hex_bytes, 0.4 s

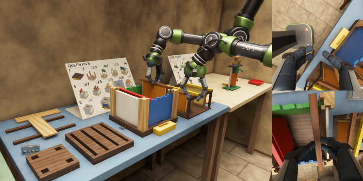R 102 261 1011, 7 100 6, 73 -9 68, 11, tips 0 -13 145, 12 14 146, -12 15 146. L 256 277 842, 4 100 -6, -93 6 36, 24, tips 0 21 145, 12 -20 147, -12 -20 147. Base. Camera 455, 1 29 96, 100 -3 0

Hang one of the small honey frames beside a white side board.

8087FB819800800800FFF800800800800800800800800800800800800800800800CF3800800800800800800800800800800800800
